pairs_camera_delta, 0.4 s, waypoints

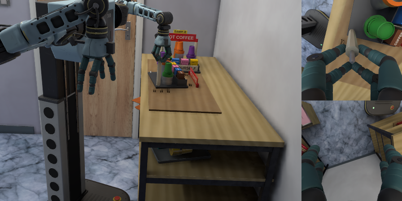R -157 -55 916, -6 92 39, 35 -34 87, 112, tips 19 -66 131, 19 66 131, -19 66 131, -19 -66 131. L 58 -221 1686, -6 92 39, 92 -10 39, 16, tips 18 17 130, 19 -16 131, -19 -5 127, -19 6 127. Base. Camera 619, 6 -92 -39

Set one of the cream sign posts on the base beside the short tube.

R: position x=+0 y=+0 z=+0 thumb thumb_x=+0 thumb_y=+0 thumb_z=+0 index index_x=+0 index_y=+0 index_z=+0 middle middle_x=+0 middle_y=+0 middle_z=+0 ring ring_x=+0 ring_y=+0 ring_z=+0 | L: position x=-16 y=-1 z=+3 rotation rx=-3.4 ry=+50.3 rz=+21.6 grip=-15 thumb thumb_x=+0 thumb_y=-15 thumb_z=-7 index index_x=+0 index_y=+25 index_z=-12 middle middle_x=+0 middle_y=+13 middle_z=-7 ring ring_x=+0 ring_y=-13 ring_z=-7 | base forward=+0 left=+0 turn_left=+0.0
